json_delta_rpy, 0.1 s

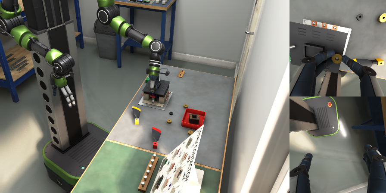R 175 -202 888, 4 -1 -100, 100 -5 4, 126, tips 0 -75 146, 12 74 147, -12 74 147. L 470 199 861, -2 6 -100, 40 -92 -6, 16, tips 0 17 144, 12 -16 146, -12 -16 146. Base. Camera 1189 -873 1732, -48 66 -58, 80 60 2

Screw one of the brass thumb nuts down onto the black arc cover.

{"left": {"position": {"x": -0.4, "y": -0.2, "z": -0.1}, "rotation": {"roll": -0.1, "pitch": 0.1, "yaw": -12.6}, "grip": 0.01}}
